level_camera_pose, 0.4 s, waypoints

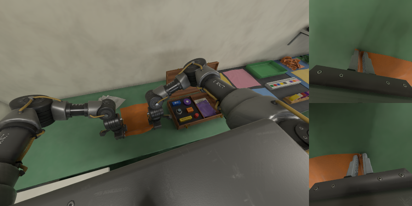R 5 695 281, 0 100 1, 28 1 -96, 14. L -212 695 220, 0 100 0, -23 0 97, 13. Base. Camera 708, 0 82 57, 100 0 0
R501674320500600501528501404014 L447674305500600500477500597013 B500500500

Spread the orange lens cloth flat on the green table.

R501675320500600500528500404009 L447675305499600500477500597007
